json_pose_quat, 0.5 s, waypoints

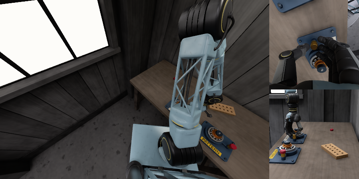R 356 -255 934, 0 0 -100, -40 92 0, 29, tips 0 -27 175, 30 19 176, 0 26 178, -30 19 176. Base. Camera 13 210 1689, 58 5 -81, 9 -100 0
{"arm": {"position": [0.356, -0.255, 0.934], "rotation": [0.001, -0.204, 0.979, 0.000], "gripper": 0.029, "thumb": [0.000, -0.027, 0.175], "index": [0.030, 0.019, 0.176], "middle": [0.000, 0.026, 0.178], "ring": [-0.030, 0.019, 0.176]}, "base": [0.000, 0.000, 0.000]}

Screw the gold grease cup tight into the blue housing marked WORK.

{"arm": {"position": [0.356, -0.254, 0.934], "rotation": [0.001, -0.579, 0.815, 0.001], "gripper": 0.028, "thumb": [0.000, -0.028, 0.175], "index": [0.030, 0.023, 0.177], "middle": [0.000, 0.024, 0.178], "ring": [-0.030, 0.024, 0.178]}}
